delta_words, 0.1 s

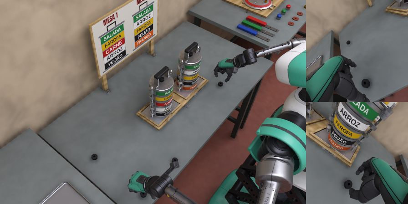R 368 1141 1135, 0 100 0, -77 0 63, 26, tips 15 19 124, 15 75 125, 6 43 75, -10 40 66, -21 39 60. L -38 1143 515, 1 100 1, 78 0 -63, 65, tips 15 9 124, 15 -98 126, 7 -44 75, -10 -40 67, -21 -39 60. Base. Camera 1201, 0 76 65, 100 0 0

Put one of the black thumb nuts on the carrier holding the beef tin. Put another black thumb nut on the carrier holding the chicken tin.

R right 2 down 18 near 1 ccw 6 close 1t500500500i500500500m500500500r500500500l500500500 L right 2 down 16 near 2 ccw 8 close 15t500488500i500510499m500500500r500500500l501501500 B500500500
